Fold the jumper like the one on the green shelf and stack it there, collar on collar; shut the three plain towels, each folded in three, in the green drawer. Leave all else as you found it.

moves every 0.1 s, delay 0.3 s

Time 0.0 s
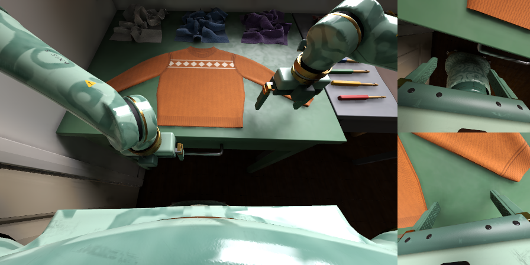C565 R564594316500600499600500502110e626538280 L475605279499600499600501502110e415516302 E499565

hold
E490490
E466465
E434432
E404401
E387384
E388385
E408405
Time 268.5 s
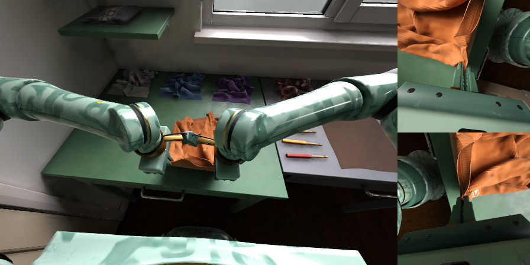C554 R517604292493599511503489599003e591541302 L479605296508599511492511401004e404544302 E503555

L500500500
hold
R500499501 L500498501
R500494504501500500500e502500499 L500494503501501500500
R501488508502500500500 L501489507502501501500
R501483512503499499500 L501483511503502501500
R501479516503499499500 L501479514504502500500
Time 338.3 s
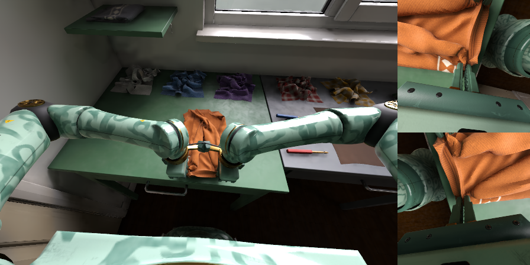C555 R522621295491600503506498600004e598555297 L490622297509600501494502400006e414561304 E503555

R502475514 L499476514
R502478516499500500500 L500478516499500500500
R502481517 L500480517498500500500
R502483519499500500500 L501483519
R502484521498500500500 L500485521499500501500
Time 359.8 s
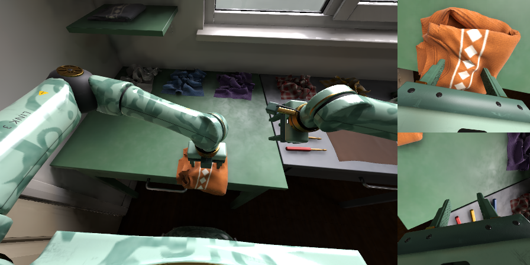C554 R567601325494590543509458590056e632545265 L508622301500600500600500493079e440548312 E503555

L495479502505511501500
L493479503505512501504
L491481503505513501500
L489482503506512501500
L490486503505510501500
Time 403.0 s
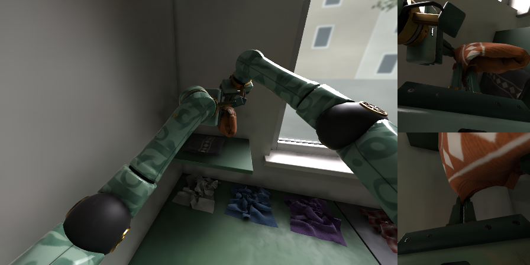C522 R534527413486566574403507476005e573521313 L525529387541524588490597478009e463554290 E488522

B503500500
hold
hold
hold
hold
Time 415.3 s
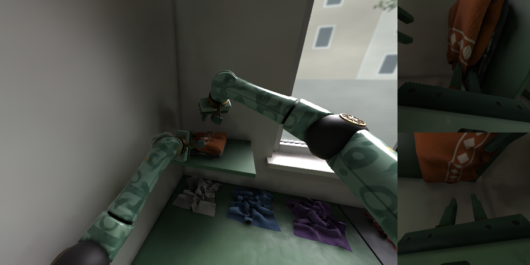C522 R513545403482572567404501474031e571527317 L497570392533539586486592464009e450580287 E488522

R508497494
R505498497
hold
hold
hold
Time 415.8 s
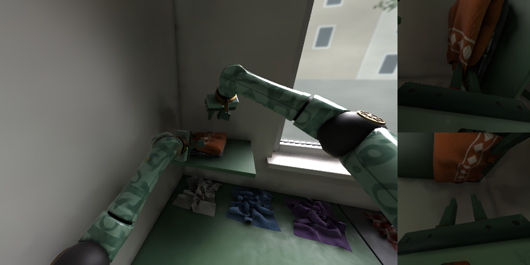C522 R519542400484574565403500475031e576525315 L497570392533539586486592464009e450580287 E488522

L501498500500500500510
L501496500
L501495500
L502495500499500500511
L502494500
L501496500
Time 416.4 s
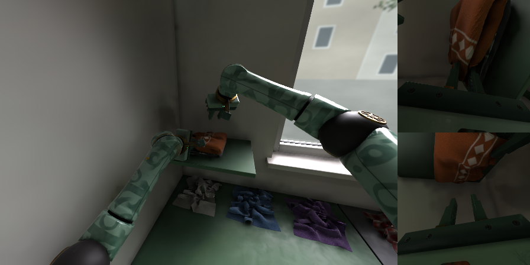C522 R519542400484574565403500475031e576525315 L497569393533539586486592464019e450579287 E488522

L501496500
hold
hold
hold
hold
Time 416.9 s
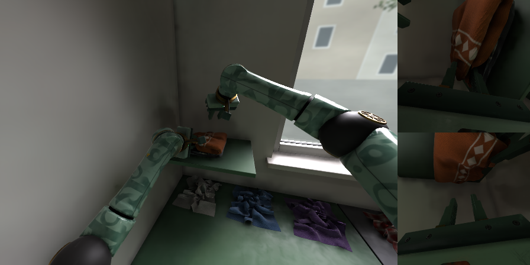C522 R519542400484574565403500475031e576525315 L498567393533539586486592463030e451578288 E488522

B495502500
B483507500
B469512500
B460517499
B459519497
B469514499
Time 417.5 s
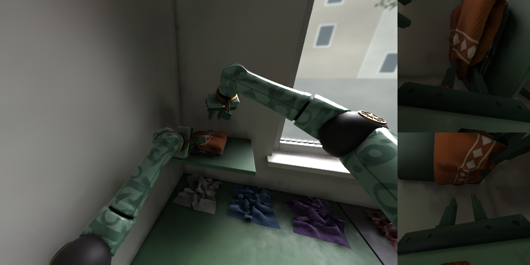C522 R519543400484574565403500475031e577525315 L498568393533540586486592463030e451577288 E488522

B483507501
hold
hold
hold
hold
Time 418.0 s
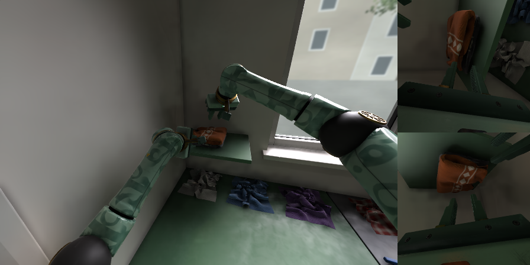C521 R519542400484574565403501475031e577525316 L498567393533539586486592463030e451578289 E488522

hold
B500499499
B498495495
B495489490
R503499498 B491484485
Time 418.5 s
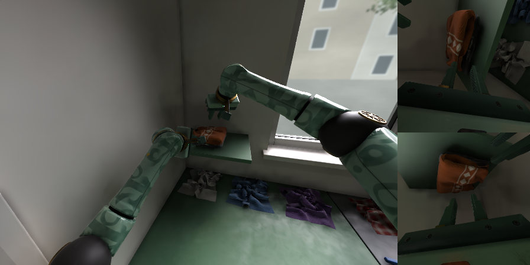C522 R519542400484574565403500475031e576525315 L498567393533539586486592463030e451577288 E488522

B488478480
B485473475
B483468471
B480464467
B478461465
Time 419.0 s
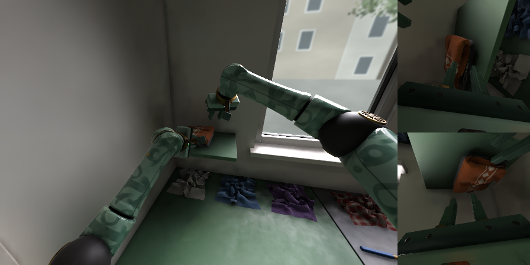C522 R519542400484574565403501475031e577525315 L498567393533539586486592463030e451577288 E488522

B477459463
B476456460
B475456459
B475456460
B476457461
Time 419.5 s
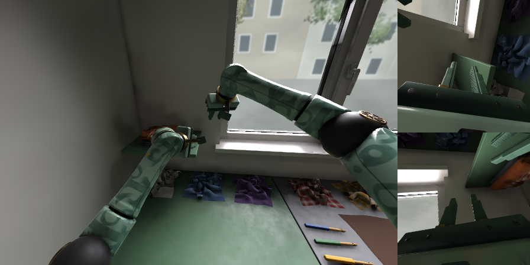C522 R519542400484574565403501475031e573525317 L498567393533539586486592463030e447577288 E488522

B477458461
B478460463
B479463466
B482467470
B485472475
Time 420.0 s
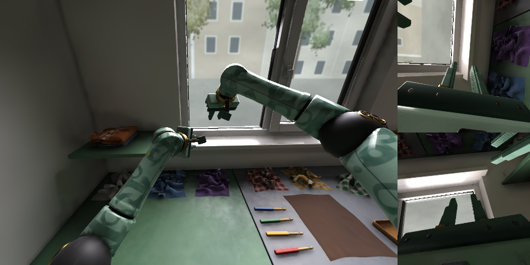C522 R519542400483574565403500475031e576525315 L498567393533539586486592463030e451577288 E488522

B487477479
B490482484
B494488489
B497494494
hold
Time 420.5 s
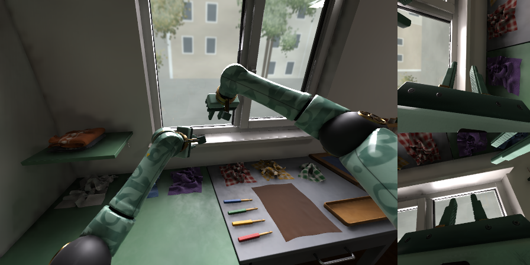C522 R519542400483574565403500475031e575525316 L498567393533539586486592463030e449577288 E488522

hold
hold
hold
hold
hold
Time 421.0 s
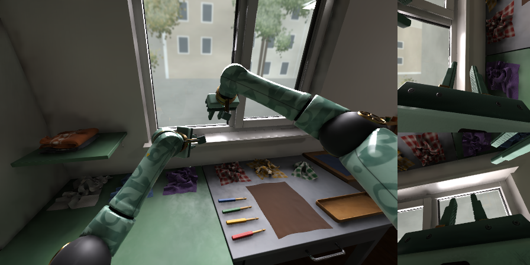C522 R519542400484574565403500475031e577525315 L498567393533539586486592463030e451577288 E488522

hold
R500503500e500508503 L500503500
R500511500e498522506 L500511500e494510503
R500521501e499534509 L500520501e491517505
R500526502499500500500e500538510 L500525501e491522505
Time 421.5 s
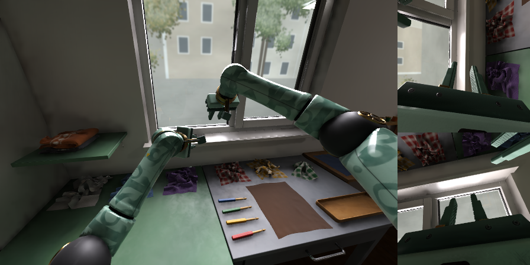C522 R519542400483574565403500475031e577526316 L498567393533539586486592463030e451578288 E488522

R500527501e500537510 L500526500499500500500e492525505
R500523500e501532508 L500522500e493524506
R501520499e502529508 L500520499e493524506
R501519499e502528508 L499519499e493524506
R500518499e501529508 L500518499e493524506
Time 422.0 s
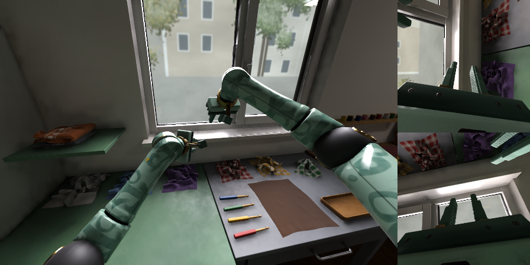C522 R520545397483575564403500475031e577532316 L499570390533540585486592463030e448578286 E488522

R500514498e500526508 L501513498501500500500e493522508
R500505497501500500500e499518506 Le493514507
R500498497e499508503 L500499498
hold
hold
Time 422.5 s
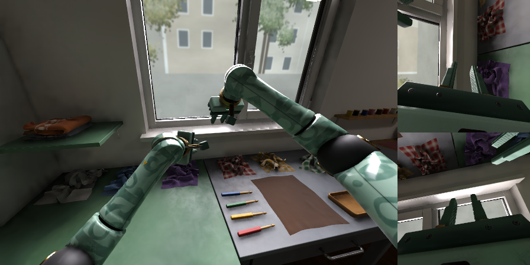C522 R521542390483574565403500475031e579537315 L500567384533539586486592463030e445580285 E488522

hold
hold
E506510
E523535
E543566
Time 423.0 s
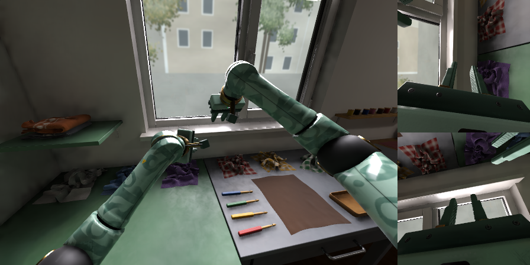C522 R521541390483574565403500475031e579537315 L500566383533539586486592463030e445579285 E488522

E557588
E558589
E543566
hold
hold
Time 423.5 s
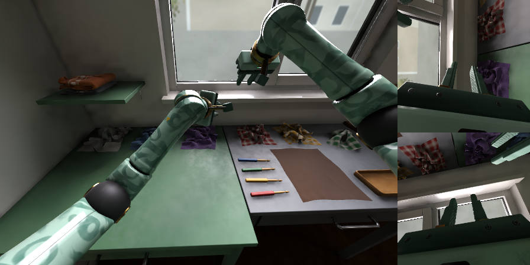C537 R549536386495574567400500492031e593532302 L527561383548539578480592466030e455574296 E498538

hold
hold
hold
hold
hold
R500503500 L500503500
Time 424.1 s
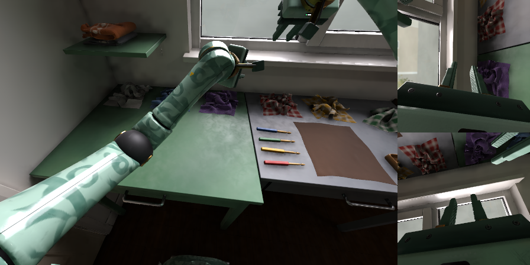C547 R567533382503574567400500504031e601529293 L545558382557539572476592469030e463571303 E505548

R500512501e500515505 L500511501e496509505
R500521501499500500500e501526508 L500521501e494519509
R500528502e503531509 L500528502499500500500e494526510
R500526501e505529507 L500526501e494526509
R500523499e506527506 L500522498e495525508
R500518498e506523506 L500517497e496523508
R500511498e505518506 L499511498501500500500e497520510
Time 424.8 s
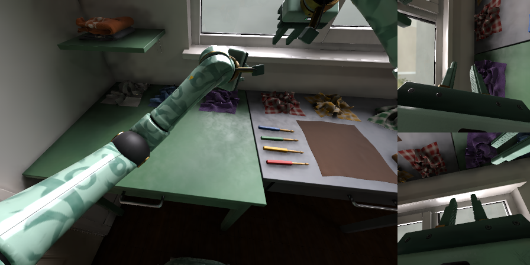C548 R567535379503575566400501504031e601532292 L544560379557540572476592468030e461572303 E505548

R500502497501500500500e503509504 L500503498e498511508
L500498498
L500496498
hold
hold
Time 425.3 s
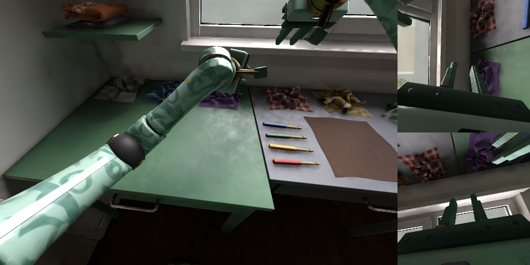C548 R567533373503574567400500504031e603532290 L544558373557539572476592468030e458572302 E505548

R499506499498503502500 L497506500498499501500
R498512497497506504500 L492510499496498502500
R498519496496509505500 L488516499494497503500
R498524496494511507500 L485521500492496504500
R497526496493512508500 L484523499491495504500
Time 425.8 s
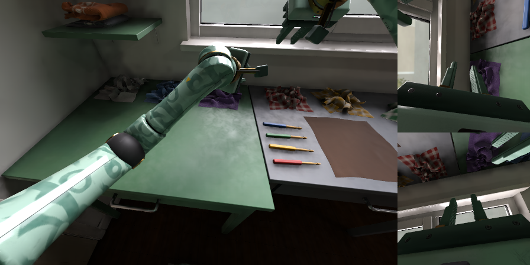C548 R566533373503575566400499506031e603532290 L543558373556540572476591468030e458572302 E505548

R496525496493511508500 L484522499491494504500
R496525495494511508500 L484522499491495504500
R496525495494512509500 L484521499491495504500
R496525495493513509500 L484521499491495505500
R495524496493512508500 L485520499491495505500
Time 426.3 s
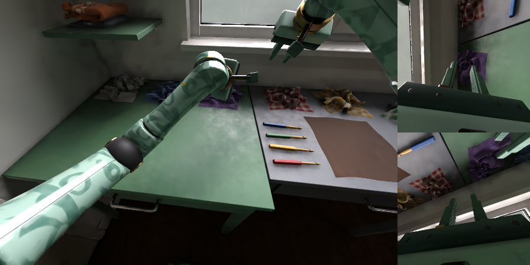C547 R565546371506582557404488526031e603535291 L536569373547554570474584453030e456575301 E505548

R495525495494512508500 L485519498490495504500
R495525495494512508500 L486518498491495504500
R495523495494512508500 L486518498491495504500
R494523496493511508500 L486517498491495504500
R494524496493512509500 L486516498491495505500
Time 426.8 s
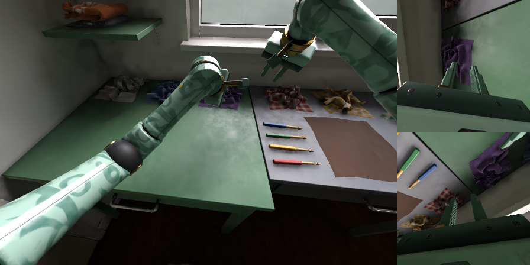C547 R563560369504589546415479549031e602539291 L527580372537568563473573437030e456576300 E505548

R493523495494512508500 L487516498491495505500
R494523495494513506500 L488514498490495503500
R494522496494513505500 L487514498489496502500
R494522496493513504500 L488514497489496502500
R494522495493514504500 L488513497489496502500
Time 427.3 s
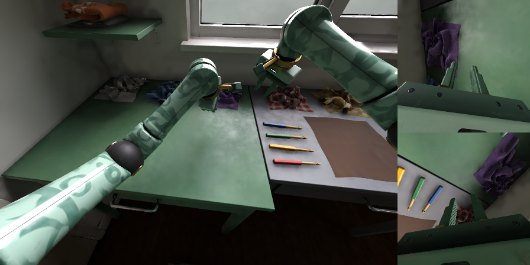C547 R559574366499594534434474571031e600544292 L519591371524582552475557422030e457576300 E505548

R493522495494514504500 L489513497489496502500
R492522495494514504500 L489513497489497502500
R492521495494514504500 L489512497490497502500
R491521495493514504500 L489511497490496502500
R491521496493514504500 L489511497489496502500
